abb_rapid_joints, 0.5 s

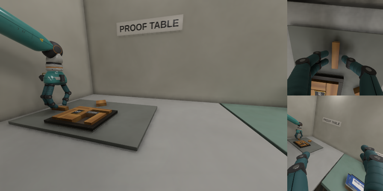R joints 17 62 35 131 116 -57 59, 355 -230 1268, 52 85 -7, 82 -47 33, 126, tips 0 -75 146, 12 74 147, -12 74 147. L joints 74 118 -101 84 -63 68 6, 225 683 943, -5 -3 -100, 84 54 -6, 32, tips 0 25 145, 12 -24 147, -12 -24 146. Torso joints 487. Base. Head 46 13. Camera 173 67 1096, 68 70 -23, 72 -70 0
T_ROB_R: MoveAbsJ [16.5,61.8,35.4,131.2,115.8,-57.4,58.8], vmax, fine, tool0;
T_ROB_R: g_MoveTo 126.1;
T_ROB_R: Set_thumb [0.0,-74.9,145.6];
T_ROB_R: Set_index [11.5,73.6,146.7];
T_ROB_R: Set_middle [-11.5,73.6,146.7];
T_ROB_L: MoveAbsJ [74.2,118.0,-101.0,84.2,-62.8,67.6,6.1], vmax, fine, tool0;
T_ROB_L: g_MoveTo 31.8;
T_ROB_L: Set_thumb [0.0,24.8,145.2];
T_ROB_L: Set_index [11.5,-24.1,146.7];
T_ROB_L: Set_middle [-11.5,-24.0,146.4];
Set_torso [486.9];
Set_base [0.0,0.0,0.0];
Set_head [45.9,13.4];

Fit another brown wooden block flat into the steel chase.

T_ROB_L: MoveAbsJ [73.5,117.5,-101.7,84.4,-62.6,65.9,6.1], vmax, fine, tool0;
T_ROB_L: g_MoveTo 30.1;
T_ROB_L: Set_thumb [0.0,22.9,145.2];
T_ROB_L: Set_index [11.5,-21.6,146.8];
T_ROB_L: Set_middle [-11.5,-22.1,146.3];
Set_base [0.1,0.1,0.0];
